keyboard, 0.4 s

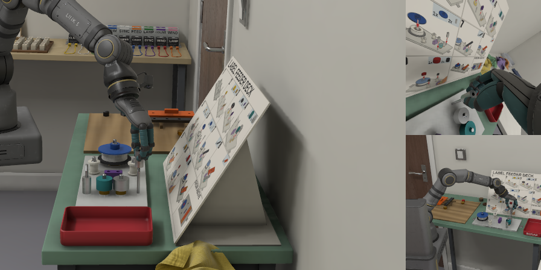R -105 444 1292, 0 100 0, 51 0 -86, 10, tips 13 28 104, 20 50 105, 5 51 105. Base. Camera 541, 1 29 96, 100 -5 0

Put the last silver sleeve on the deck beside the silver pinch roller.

> f34 w1 x10
